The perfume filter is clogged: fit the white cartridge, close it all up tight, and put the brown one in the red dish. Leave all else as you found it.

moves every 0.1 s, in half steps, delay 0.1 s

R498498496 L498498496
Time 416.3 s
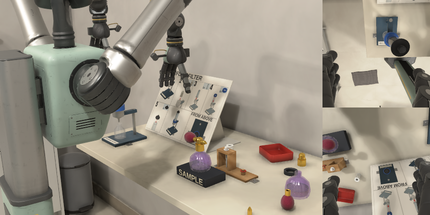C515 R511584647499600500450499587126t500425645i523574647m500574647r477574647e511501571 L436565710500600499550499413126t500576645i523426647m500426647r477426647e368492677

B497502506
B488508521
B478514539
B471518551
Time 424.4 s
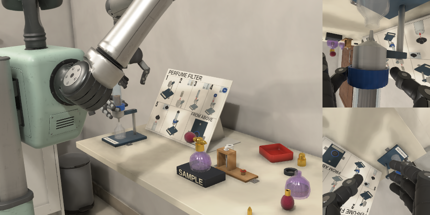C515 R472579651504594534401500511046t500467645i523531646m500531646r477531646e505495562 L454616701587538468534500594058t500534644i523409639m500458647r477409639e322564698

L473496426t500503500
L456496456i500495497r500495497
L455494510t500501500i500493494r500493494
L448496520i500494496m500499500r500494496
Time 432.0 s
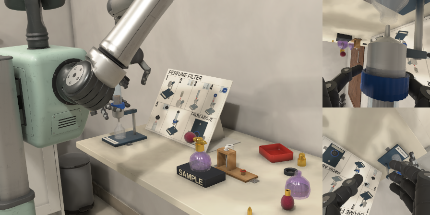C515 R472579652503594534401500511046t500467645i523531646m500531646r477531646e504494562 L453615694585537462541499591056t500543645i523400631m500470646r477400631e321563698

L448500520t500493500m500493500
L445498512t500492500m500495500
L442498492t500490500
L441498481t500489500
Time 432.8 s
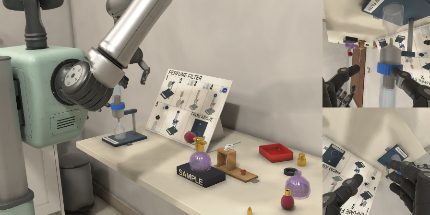C515 R472579651503594534401500511046t500467645i523531646m500531646r477531646e504494562 L433615697585537462541500591053t500534645i523399631m500464646r477400631e311548689

L499500499t500504500
Lt500504500
Li500497497
Lr500497497
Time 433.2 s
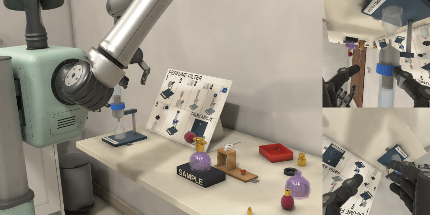C515 R472579652503594534401500511046t500467645i523531646m500531646r477531646e504494562 L433615698584537462541500591056t500538645i523399631m500464646r477399631e311548689

L498496496
L500494494
L500496494
hold
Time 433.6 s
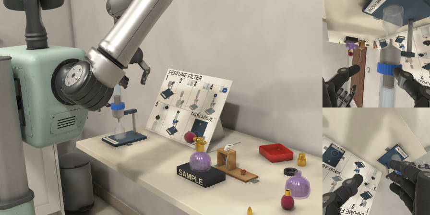C515 R472579652503594534401500511046t500467645i523531646m500531646r477531646e504494562 L433615697584537462541500591057t500539645i523400631m500464646r477400631e311548689

hold
L509484505503500508500
L520470511506500517500
L534454516512500525500
L544446517514500532500t500498500i500498498m500502500r500498498
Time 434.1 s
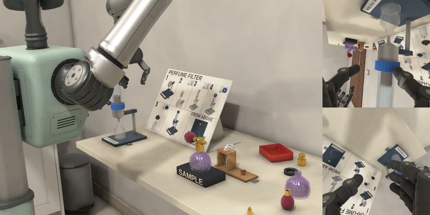C515 R472579652503594534401500511046t500467645i523531646m500531646r477531646e504494562 L435612699582543463541500591057t500539645i523400631m500464646r477400631e311548689

L546450507514500529500t500499500m500501500
L544462494511500524500t500494499i500499499m500508499r500499499
L536474487508500518500t500499500i500497497m500501500r500497497
L529480483505500513500t500496500i500497497m500503500r500497497
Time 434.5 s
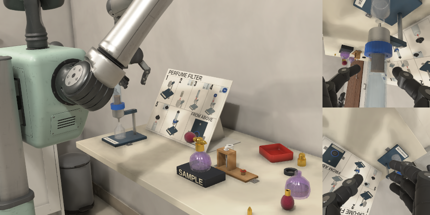C515 R472579652503594534401500511046t500467645i523531646m500531646r477531646e504494562 L444603701572562467541500591054t500537645i523400632m500466646r477400632e320558697

R498498496 L515490487t500494501m500504501
L504496493503500503500t500491500m500509500
L498498496501500501500t500489500m500511500
Lt500491500
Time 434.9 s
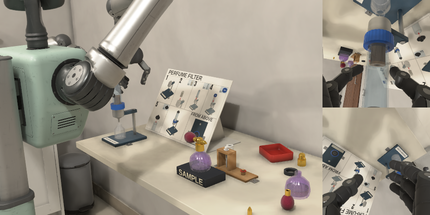C515 R472579652503594534401500511046t500467645i523531646m500531646r477531646e504494562 L448600699568567469541500591043t500531645i523401632m500471647r477401632e327563701

L500500497t500492498i500498498m500511497r500498498
Lt500485495i500501501m500523491r500501501
Lt500480492i500504503m500531486r500504503
L498496496i500506504r500506504
